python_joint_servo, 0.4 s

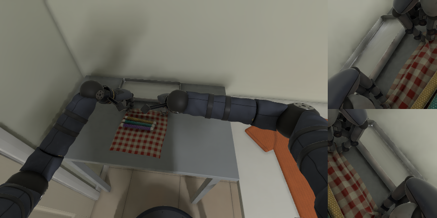R joints 62 26 -86 99 30 -68 68, 545 -17 15, 1 1 -100, 97 24 2, 0, tips 15 45 125, 15 59 127, 6 44 71, -10 40 63, -21 39 57. L joints 29 25 -29 96 40 -72 -6, 572 141 14, 0 0 -100, -80 59 0, 0, tips 16 -47 123, 16 -61 124, 6 -44 72, -10 -40 64, -21 -39 57. Torso joints 699. Base. Camera 124 -3 583, 62 -2 -79, -4 -100 0
right.servo_j([1.088, 0.450, -1.502, 1.736, 0.516, -1.190, 1.184])
right.gripper.move(0.000)
right.move_thumb(0.015, 0.045, 0.125)
right.move_index(0.015, 0.059, 0.127)
right.move_middle(0.006, 0.044, 0.071)
right.move_ring(-0.010, 0.040, 0.063)
right.move_little(-0.021, 0.039, 0.057)
left.servo_j([0.510, 0.432, -0.502, 1.667, 0.696, -1.263, -0.108])
left.gripper.move(0.000)
left.move_thumb(0.016, -0.047, 0.123)
left.move_index(0.016, -0.061, 0.124)
left.move_middle(0.006, -0.044, 0.072)
left.move_ring(-0.010, -0.040, 0.064)
left.move_little(-0.021, -0.039, 0.057)
torso.move(0.699)
base.move(0.000, 0.000, 0.000)

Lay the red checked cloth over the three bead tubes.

right.servo_j([1.090, 0.452, -1.502, 1.749, 0.530, -1.212, 1.183])
right.move_thumb(0.016, 0.060, 0.119)
right.move_index(0.019, 0.039, 0.120)
right.move_middle(0.006, 0.044, 0.066)
right.move_ring(-0.010, 0.040, 0.059)
right.move_little(-0.021, 0.040, 0.053)
left.servo_j([0.508, 0.440, -0.499, 1.685, 0.698, -1.282, -0.099])
left.move_thumb(0.016, -0.057, 0.119)
left.move_index(0.018, -0.049, 0.121)
left.move_middle(0.006, -0.044, 0.067)
left.move_ring(-0.010, -0.040, 0.059)
left.move_little(-0.021, -0.040, 0.054)
